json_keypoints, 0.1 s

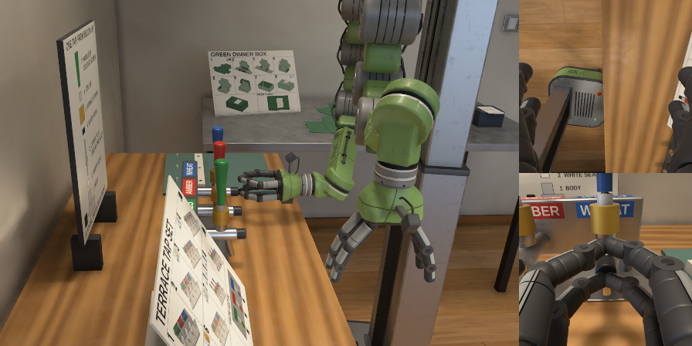R 369 75 98, 99 17 -1, 17 -99 1, 0, tips 18 -4 146, 18 6 146, -18 4 145, -18 -5 145. L 111 596 209, 0 0 -100, 99 13 0, 126, tips 18 74 147, 18 -74 147, -18 -74 147, -18 74 147. Base. Camera 278 1280 648, 4 -92 -39, -100 -6 4
{"right": {"points": [250.5, 54.7, 98.6, 366.9, 85.2, 97.5, 370.4, 65.5, 97.6], "thumb": [18.4, -4.0, 145.8], "index": [18.4, 5.6, 146.2], "middle": [-18.4, 4.4, 145.0], "ring": [-18.4, -4.8, 145.0]}, "left": {"points": [110.2, 595.5, 329.0, 183.1, 605.3, 209.3, 38.2, 586.1, 208.7], "thumb": [18.4, 74.0, 146.6], "index": [18.4, -74.1, 146.5], "middle": [-18.4, -74.1, 146.5], "ring": [-18.4, 74.1, 146.5]}, "base": [0.0, 0.0, 0.000]}

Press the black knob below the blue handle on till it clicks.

{"right": {"points": [265.6, 57.1, 98.1, 382.1, 87.7, 98.2, 385.5, 67.8, 98.1], "thumb": [18.4, 0.0, 142.8], "index": [18.4, -2.4, 142.2], "middle": [-18.4, -3.6, 142.0], "ring": [-18.4, 3.2, 142.0]}, "left": {"points": [111.9, 595.8, 328.7, 184.3, 605.6, 208.7, 39.5, 586.3, 208.7]}}
